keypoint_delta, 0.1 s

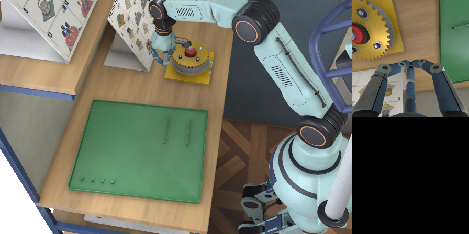R -32 1122 1084, -1 100 0, -77 -1 -64, 8, tips 0 -11 146, 11 6 146, -11 7 146. Base. Camera 1255, 1 81 59, 100 -1 0

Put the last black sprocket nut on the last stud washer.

R547500543491500500515500501t500508496i490494495m511493494 B500500500
